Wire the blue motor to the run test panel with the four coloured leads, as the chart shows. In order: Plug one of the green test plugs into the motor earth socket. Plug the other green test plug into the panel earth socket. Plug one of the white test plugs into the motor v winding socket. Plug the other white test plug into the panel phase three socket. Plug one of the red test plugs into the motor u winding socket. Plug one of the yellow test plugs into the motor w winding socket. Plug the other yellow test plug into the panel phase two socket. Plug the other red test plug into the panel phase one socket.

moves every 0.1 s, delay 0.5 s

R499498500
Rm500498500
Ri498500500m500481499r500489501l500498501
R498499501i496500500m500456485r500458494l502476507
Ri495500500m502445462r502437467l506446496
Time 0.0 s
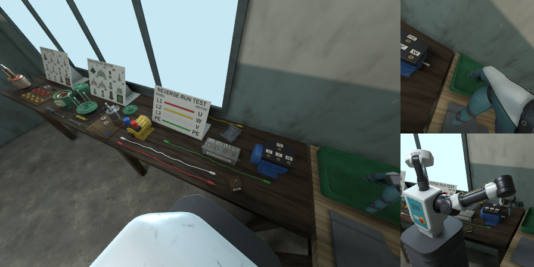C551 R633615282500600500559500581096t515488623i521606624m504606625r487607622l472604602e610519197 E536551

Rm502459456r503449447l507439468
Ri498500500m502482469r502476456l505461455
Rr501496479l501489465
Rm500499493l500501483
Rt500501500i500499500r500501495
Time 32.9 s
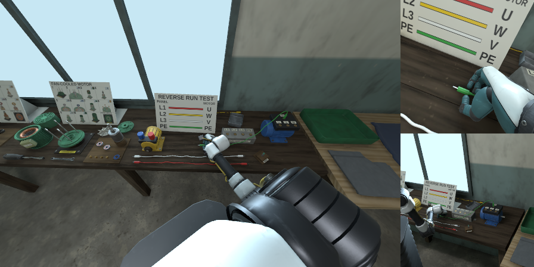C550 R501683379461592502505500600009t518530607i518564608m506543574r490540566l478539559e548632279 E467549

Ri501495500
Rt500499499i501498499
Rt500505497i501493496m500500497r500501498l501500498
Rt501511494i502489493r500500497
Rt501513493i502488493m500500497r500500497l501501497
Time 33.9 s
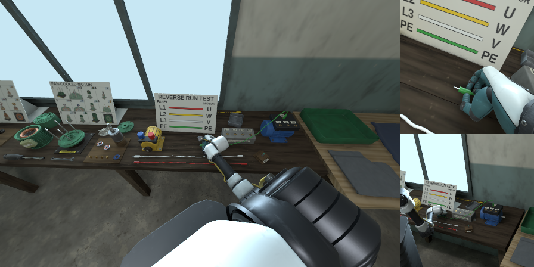C550 R501684380461592502505500600000t518535605i519557606m506544572r490540564l479539558e547632279 E467549

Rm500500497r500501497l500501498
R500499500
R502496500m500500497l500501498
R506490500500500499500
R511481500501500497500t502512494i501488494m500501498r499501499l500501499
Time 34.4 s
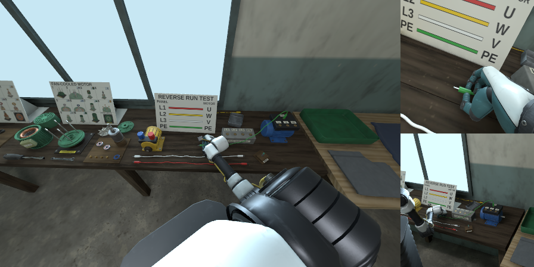C550 R501684380461592502505500600000t518535605i520557607m506544567r490540559l479540554e547632279 E467549

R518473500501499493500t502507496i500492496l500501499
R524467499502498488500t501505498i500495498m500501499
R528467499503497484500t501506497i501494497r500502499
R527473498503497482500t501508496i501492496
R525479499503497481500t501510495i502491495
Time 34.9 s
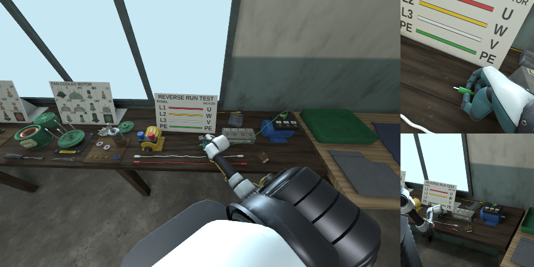C550 R503682380461592502505500600000t518535606i520557607m507544563r490541557l478541552e548632279 E467549

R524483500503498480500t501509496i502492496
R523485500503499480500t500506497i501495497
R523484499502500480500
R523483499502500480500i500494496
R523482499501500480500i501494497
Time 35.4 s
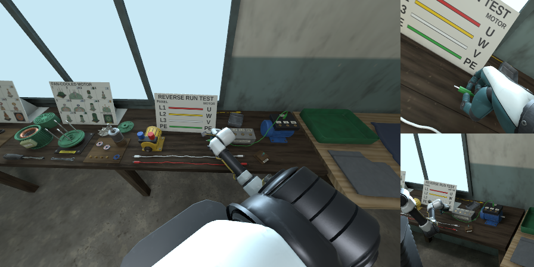C550 R517668380486599505500495600001t519535606i519557608m506545562r490543556l478542551e558629280 E467549

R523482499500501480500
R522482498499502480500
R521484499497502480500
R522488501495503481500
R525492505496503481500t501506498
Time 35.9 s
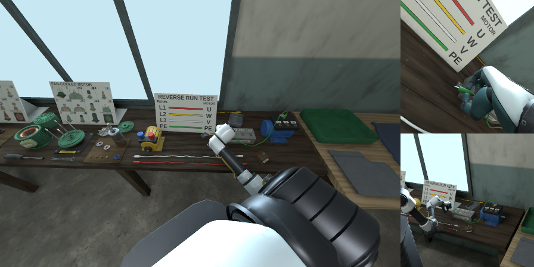C550 R529662380516598509497491600001t518535606i519557607m506545562r490543556l478542551e558628280 E467549

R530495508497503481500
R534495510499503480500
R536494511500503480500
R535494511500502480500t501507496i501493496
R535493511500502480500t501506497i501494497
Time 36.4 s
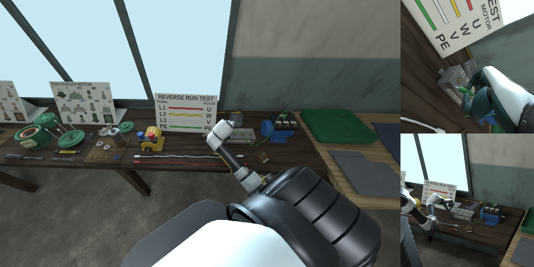C550 R543654380549587503499497600001t518535606i519557608m506545562r490543556l478542551e555628285 E467549

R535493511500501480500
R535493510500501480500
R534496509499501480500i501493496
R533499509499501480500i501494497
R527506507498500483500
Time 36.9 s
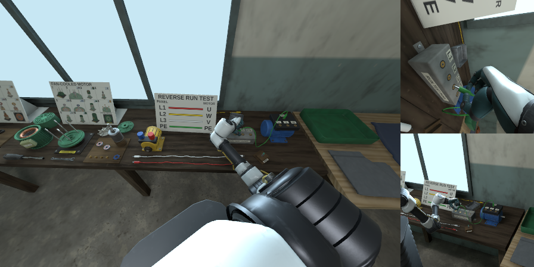C550 R561651385575566499502498600001t519535606i519557608m506545562r490543556l478542551e556626289 E467549

R518513504499499488500
R510514501499499493500
hold
R500501499
hold
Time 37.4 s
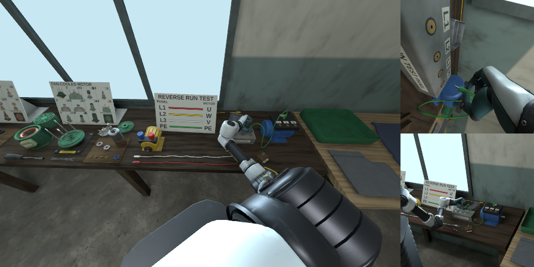C550 R578650390592539497504499600001t519535606i519557608m506545562r490543556l478542551e558624292 E467549

hold
hold
R500503500498500500500
R499507501497500500500
R499508501
R499506500
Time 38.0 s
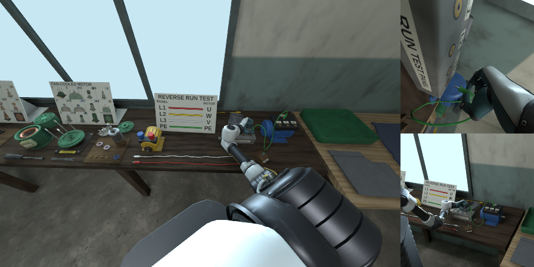C550 R581654391594533497503500600001t519535606i519557608m506545562r490543556l478542551e557624293 E467549

R500504499
R500503499
R499503500
R499503499
R499502499
hold
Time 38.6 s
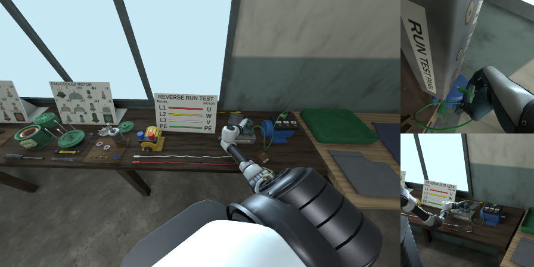C550 R581657391594533496503503600001t519535606i519557608m506545562r490543556l478542551e555625293 E467549

hold
hold
R499503498t501509496i502491495m500500501
R499507498t501511495i502489493
R499510497t501513493i502486491
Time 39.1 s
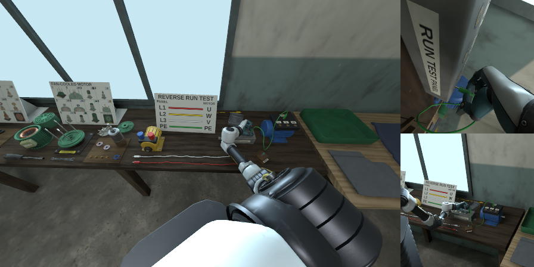C550 R581659391594533496503503600001t519535606i519557608m506545562r490543556l478542551e554625293 E467549

R500511496t502516491i503484489
R500513495t503518490i504482488
R500514495t504520488i504480485m500500499
R499513495t504521486i505478483
R499514494498500501500i505478484
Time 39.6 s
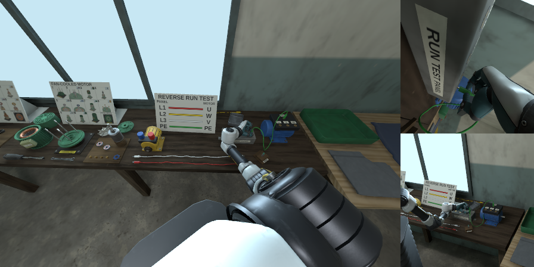C550 R581661391594533497503502600001t518535606i519557608m506545563r490543556l478542551e554625294 E467549

R500514494t505521486
R500512494t505516490i504482488
R500507496t502506497i501493496
R500502499t501498500i500501500
R500499500t502496502i500502500
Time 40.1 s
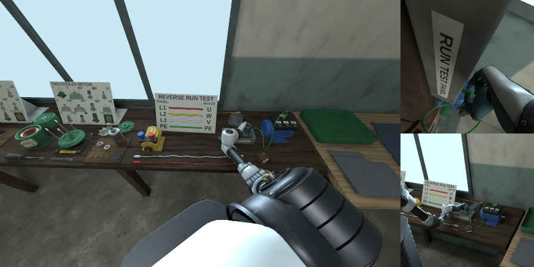C549 R581663392595533497503501600000t515537605i518558608m506545562r490543556l478542551e553625295 E467549

R500496501t501494502i499504500
R500491500500500500500
R499488500500500501500t500497499
R499490499t501500499i500502500m500499504r500498504l500499503
Rt502500500m500499506r500499503
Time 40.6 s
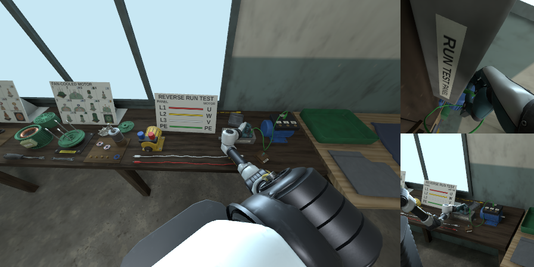C550 R581664391594534497503503600002t514535605i518560608m506545562r490543556l478542551e553625294 E467549

Rm500500506r500498507l501498506
Rm500500506r500500504l500499503
Rm500500506r500500504l500500503
Rr500500502l500500502
R498497500t501500500r500500502
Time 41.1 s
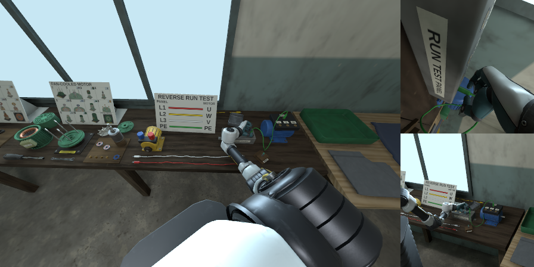C550 R581661391594535496503503600008t515531606i518563608m506544564r490542558l478541552e554625294 E467549

R493494500
R486491500m500500501r500499501l501500501
R476486498501501502500r500499501
R470482496502501504500
R471481488503502510500r500499501l500499501
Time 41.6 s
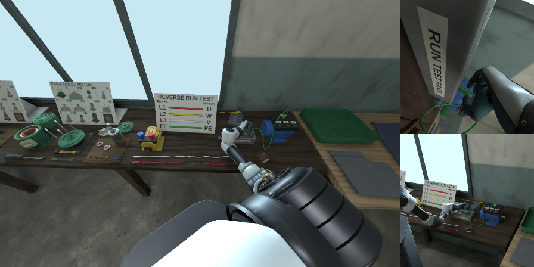C550 R581661391594535496503503600008t517531606i518564608m507544573r490541564l478540558e554625294 E467549

R477485480503503515500
R486493474503503518500r500500501
R492501471503502519500
R494510467502501519500
R492515465501501519500
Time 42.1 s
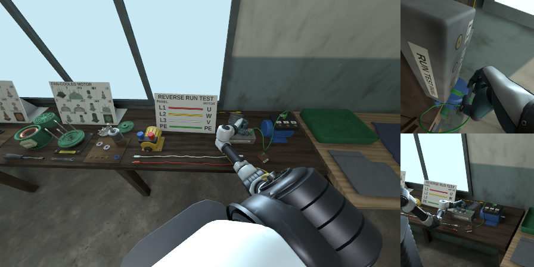C550 R570655389591540496504501600008t518531606i518564608m507544574r490540565l479540559e550626292 E467549

R491518463500500519500
R493517463501499519500
R494511465501497519500
R494505470501497518500
R494509479500497514500
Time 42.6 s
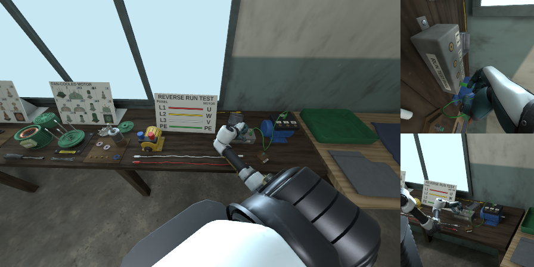C550 R564659376574567496506499600008t518531606i518564608m507544574r490540566l478539560e561627281 E467549

R495516487499498508500
R496514495499499504500
hold
hold
hold
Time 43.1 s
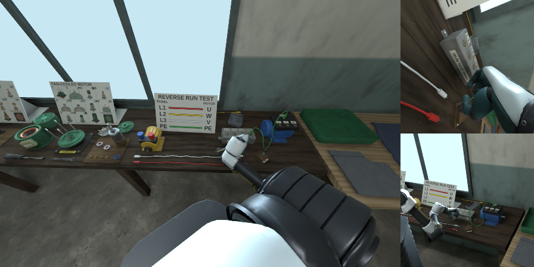C550 R560665361551586500503499600008t518531606i518564608m507544574r490540566l478539560e578621269 E467549

hold
hold
hold
R499499501
hold
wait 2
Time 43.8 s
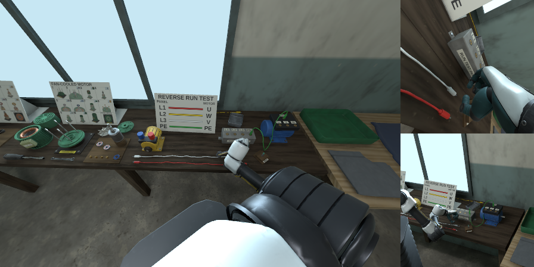C550 R560669359548588499502500600008t518531606i518564608m507544574r490540566l478539560e578621267 E467549

R499510500500499499500
R500521500500498499500
R500527500
R499524500
R499521500
R499517500
R499509500
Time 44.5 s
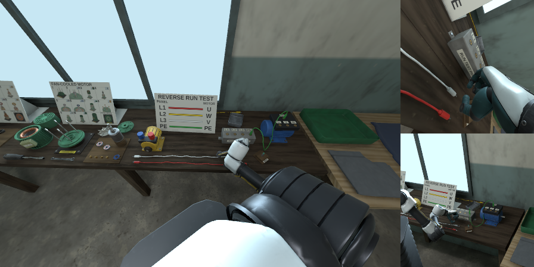C550 R560672359549587499501500600008t518531606i518564608m507544574r490540566l478539560e576622266 E467549

R499503500
hold
Rt500505500i501495500
hold
R499501499
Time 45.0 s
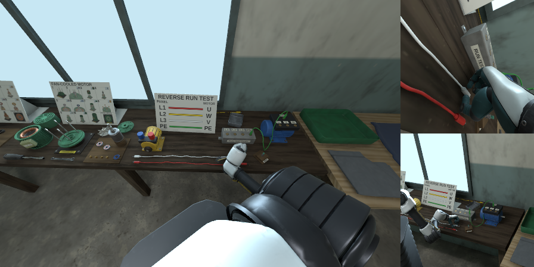C550 R560683360549587500500500600008t518531606i518564608m507544574r490540566l478539560e571625264 E467549

Ri500496500
Rt500499499i500498499
Rt501505496i501493496m500500497r500500497l500500498
R500501499t502511493i503488493l501500497
Rt502512494i502488494m500500497r500500497
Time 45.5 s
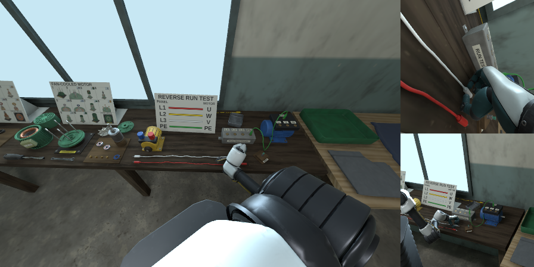C550 R560683360549587501500499600003t517534606i518561607m507544574r490540566l478539560e571625265 E467549

Rt501513494i502487494m500500497r500500497l501501497
Rm500500497r500500497
Rm500500497r500500497l501501498
Rt501513493i501487493m500500497r500500497l500500498
hold
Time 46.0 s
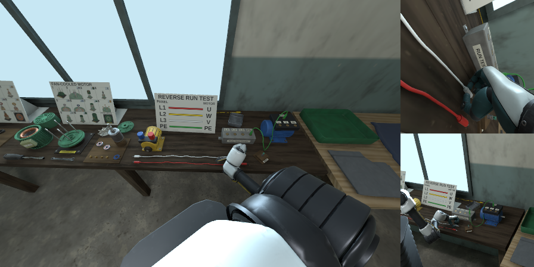C550 R560683360549587501500499600001t518535605i520559606m507544572r490540564l479539557e571625265 E467549

Rm500500497r500501497l500500498
hold
R499505498498500500500t505512495m500500497l500501498
hold
Rt506512494m500501498r499501499l500501499
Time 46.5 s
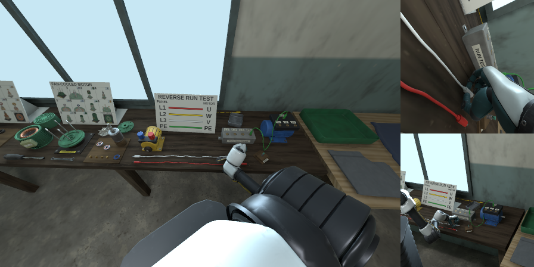C549 R560682360549587501500499600000t517536605i524557606m507544567r490540559l479540554e571625265 E467549

R499503498
R500500498t506512494i495489493r499501499
R501492499497499498500
R503480501497498496500
R503469502495495493500t504509496i501491495r500501499l500501500
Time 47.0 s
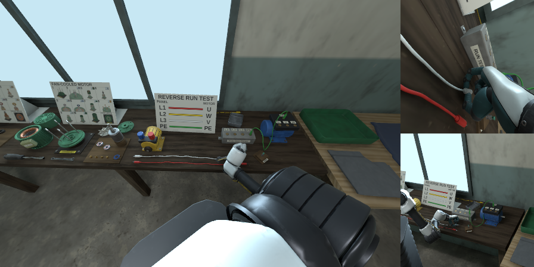C549 R560682361548588501500498600000t515537605i526555606m507544563r491541557l479541551e572625265 E467549

R505466501492492489500t501504498i501496498
R506468500489490487500
R506472501488489486500t500505497
R506477501487488486500
R506480501488488487500
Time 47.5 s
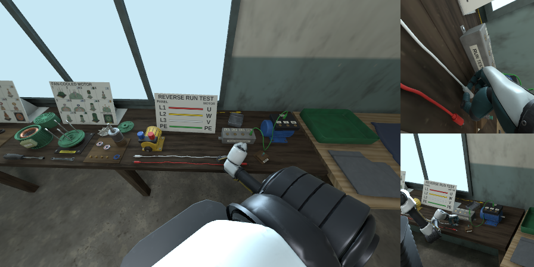C550 R561678360550586500498501600000t520536606i518558607m507545563r490542556l478541551e575623266 E467549

R506482500487489487500
R505483500487489488500
R505484500487489488500
R506484501487488488500
R506484502487488488500
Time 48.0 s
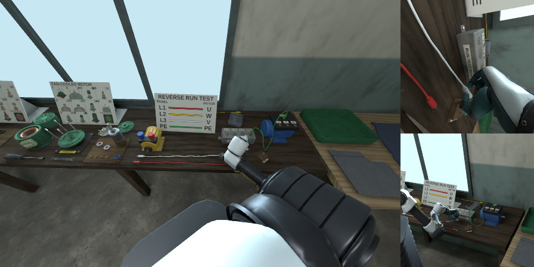C550 R565665360566575496485519597001t520535606i519558608m507545563r490543556l478542551e578620271 E467549

R507484503487488488500
R507485503487488488500
R507485504487488489500t499505498i501495497
R508484504487488489500
R508484505487488489500
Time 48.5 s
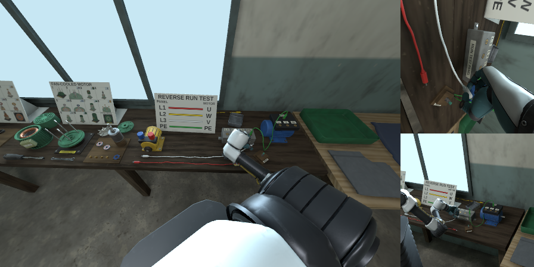C550 R568657360581558496473543586001t520535606i519558607m507545563r490543556l478542551e579618276 E467549

R508484506487488488500t500507497i501493497
R509484507487488488500
R510484508487488489500
R510484509486489489500
R510484509486489489500
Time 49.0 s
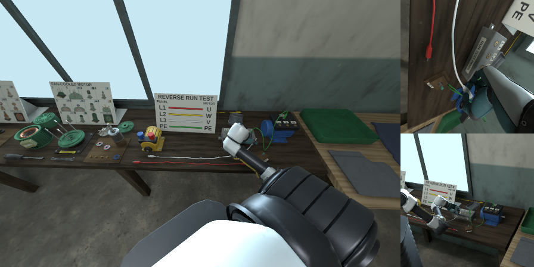C550 R573649363592540504468568565001t520535606i519558607m507545563r490543556l478542551e580616282 E467549

R510483509486488489500
R510483510486488489500
R511484510486489489500
R511484511486489489500
R511483511486489489500
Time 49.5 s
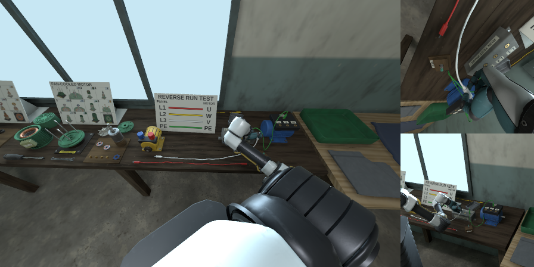C550 R579641367596524515472586541001t520535606i519558607m507545563r490543556l478542551e580614287 E467549

R511483511485489489500t499507497
R512482512485490489500
R513482512485490490500
R513482512485490490500
R513482512485490490500
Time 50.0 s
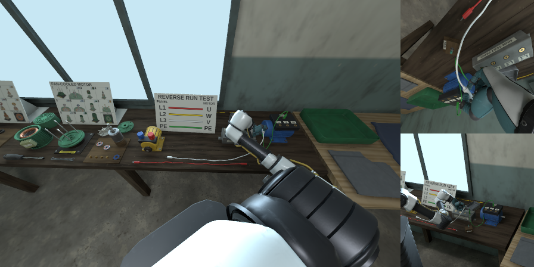C550 R584634372595513528482597518001t520535606i519558607m507545563r490543556l478542551e580611291 E467549

R513482511484490490500
R514483511484491490500
R515483511484491490500
R516486511484491490500
R516486510484490490500
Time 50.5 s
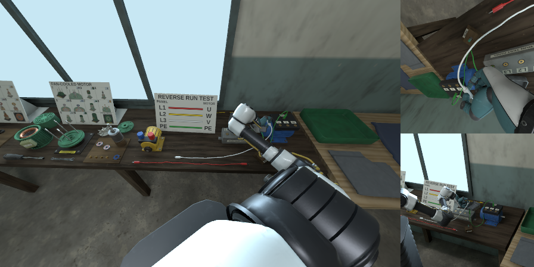C550 R590626379590505543498600491001t519535606i519558608m507545563r490543556l478542551e581608296 E467549

R516488510484490490500
R517490509484491490500
R518492509484491490500
R518495508484490490500
R519497507485490489500
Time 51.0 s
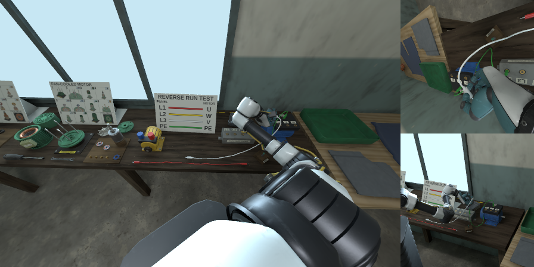C550 R598618385582504556520591464001t518535606i519558608m507545563r490543556l478542551e583603300 E467549

R519499507485490489500
R519501506486490489500
R519502506486489489500
R519504505486488489500
R519506504487488489500
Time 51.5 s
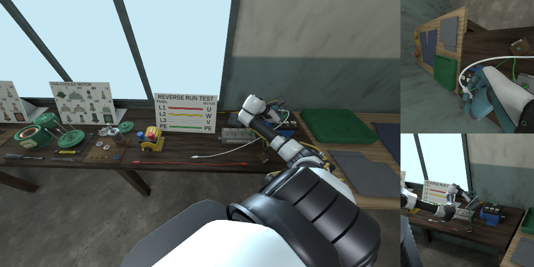C550 R606615390574508566539575447001t518535606i519558608m507545563r490543556l478542551e585600301 E467549

R518508504487488489500
R517510503487488488500
R516512502487487489500
R516514501488487489500
R515516499488486490500
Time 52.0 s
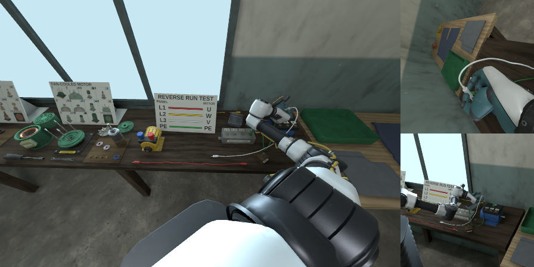C550 R616617394562513578564549441001t518535606i519558608m507545563r490543556l478542551e591595298 E467549

R514518498488486490500
R513520496487486491500
R512522494487486492500
R510520493488487494500
R507516494491489495500
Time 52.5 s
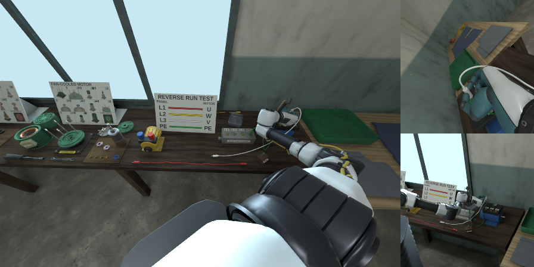C550 R623623396549519585581526448001t518535606i519558608m507545563r490543556l478542551e595592295 E467549

R504510495494492497500
hold
hold
R498498500
hold
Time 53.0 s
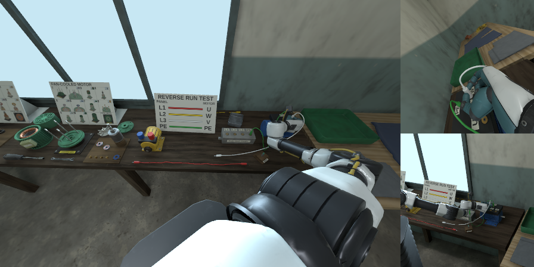C550 R630635395531533589594503467001t518535606i519558608m507545563r490543556l478542551e600587289 E467549

hold
hold
hold
R498497499
R498496498
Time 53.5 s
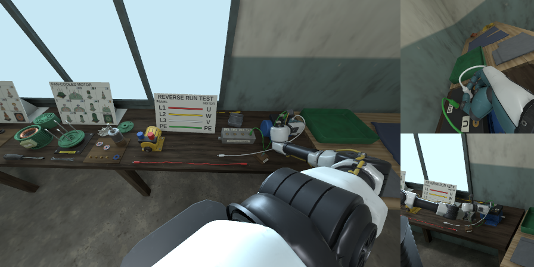C550 R630637394526536590596500472001t518535606i519558608m507545563r490543556l478542551e601586289 E467549

hold
R499497499
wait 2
R499501501498500497500
R499504502497500494500
R498507501497500495500
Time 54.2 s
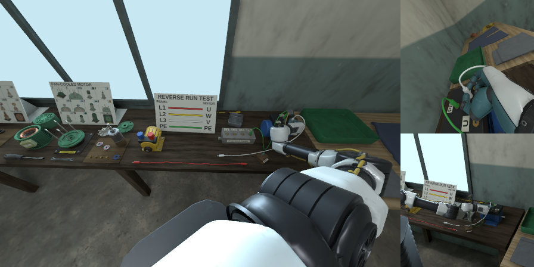C550 R630637394527535590596500471001t518535606i519558608m507545563r490543556l478542551e601585289 E467549

R498505500
R498504499
R499503500
R499504499
R499504499
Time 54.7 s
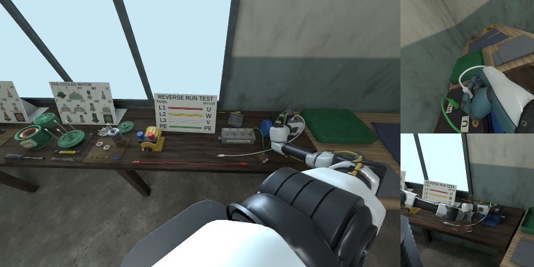C550 R630639394528537589596495471001t518535606i519558608m507545563r490543556l478542551e598592288 E467549

hold
R499501500t500508496i501492496
Rt500509495i502491495
Rt500511494i502489494
Rt500512494i502488494
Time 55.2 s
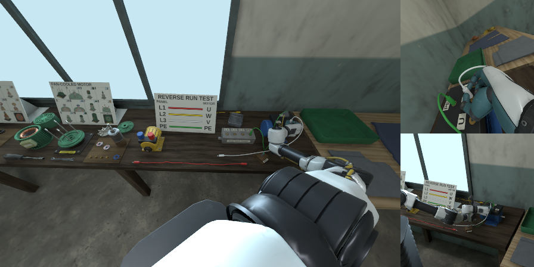C550 R630641394529537588596494471001t518535606i519558608m507545563r490543556l478542551e596595287 E467549

R498502499t501519489i503482489m500500501r500500501
R497505499t502523485i505478485
R496508500t502524484i505478484
R496509500r500501499
R496512500i505477483m500500499
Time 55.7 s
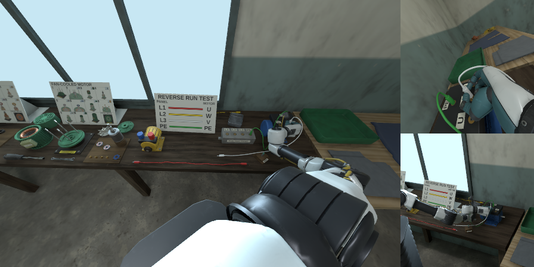C550 R630642395528537589596494472001t519535606i518558607m507545563r490543556l478542551e596596287 E467549

R496515499
R495514500
R495515500
R495515500
R495514500
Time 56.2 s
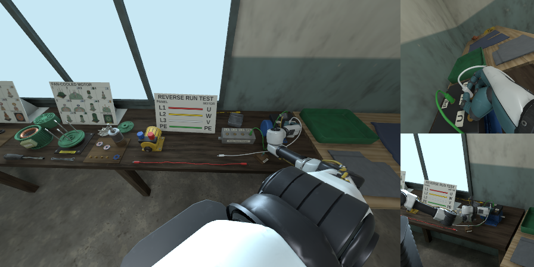C549 R630644395529536589596493472000t519537605i519558608m507545563r490543556l478542551e593600288 E467549

R496510499t499518488i504478485m500500501r500499501l501499500
R499504498t497508496i502487492m500499505r500498503l501498502
R501501497t496496502i500499498m500498508r500499505l501498506
R502500498t495491504i499504500m500500506r500498506l501498507
R501496498t495490504m500500506r500499504
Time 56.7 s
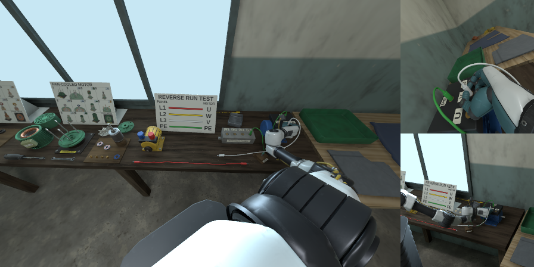C549 R630646397529536589596493472000t522539604i519559608m507545562r490543556l478542551e591603290 E467549

R500488498t496492503i499505501m500500502r500500502l500499504
R499486498t497495500i500502500m500500503r500500502l500500502
Rt500500499i500500499m500500502r500500502
Rt501502498r500500502
Ri500499500r500500502
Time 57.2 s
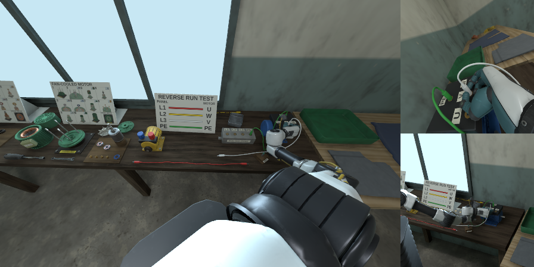C550 R630647395528537588596494472002t520535606i518561607m507543569r490541561l479540556e592601287 E467549

Rt501502499
R499497500r500499501
R499492500495500503500
R499486500490501506500
R499483501487501508500
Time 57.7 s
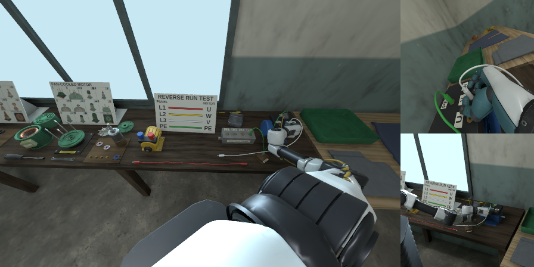C550 R630643394528537588596494472009t517529606i518564608m507543574r490541566l479539560e595597287 E467549

R499485500487500508500
R498490500490500505500
hold
hold
Rt500501500i500498500
Rt500504500i501495500
